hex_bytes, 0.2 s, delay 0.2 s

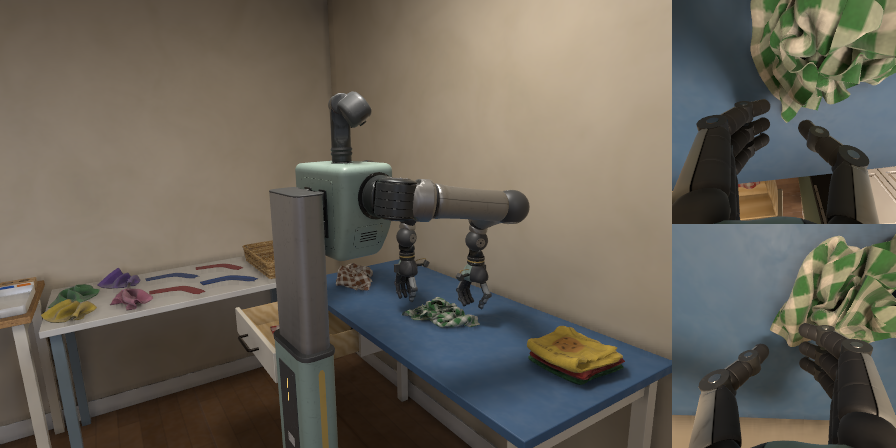R 475 631 1512, -1 100 2, -63 -2 78, 35, tips 0 -27 145, 23 25 147, 0 25 147, -23 25 147. L 252 638 1623, 1 100 -4, 29 -4 -96, 33, tips 0 26 145, 23 -24 147, 0 -24 147, -23 -24 147. Base. Camera 1559, -1 21 98, 100 5 0

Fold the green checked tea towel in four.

7C884686E8198108BCB9F8008008008008008008008008008008008007FA83C8678307F2918BE0800800800800800800800800800800800800800800800
